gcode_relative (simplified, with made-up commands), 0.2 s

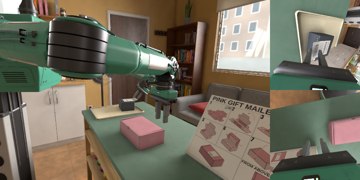R 634 -209 197, -2 -1 -100, -42 91 0, 36. L 590 492 97, -62 -13 -77, -75 -16 64, 22. Base. Camera 476 -792 436, 8 98 -21, 100 -8 1

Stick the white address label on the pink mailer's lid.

T2 G91 G1 X0.0 Y0.5 Z0.2 A0.0 B0.0 C0.0 S19.6
